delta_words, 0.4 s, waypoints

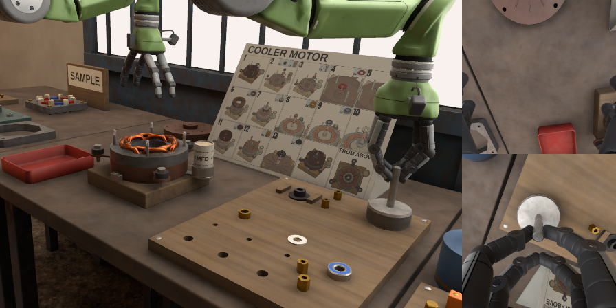R 280 224 671, 0 100 0, -99 0 17, 4, tips 18 -10 146, 18 10 146, -18 5 145, -18 -5 145. L -200 184 1080, 0 100 0, 65 0 -76, 126, tips 19 87 139, 18 -86 139, -18 -86 139, -18 86 139. Base. Camera 307, 2 30 95, 100 -6 0

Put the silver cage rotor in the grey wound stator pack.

R left 7 up 49 away 1 tipaway 0 close 4t500529482i500457469m500463471r500536471 L near 1 tipaway 0 close 1t500501499i500500499m500500500r500500500 B500500500
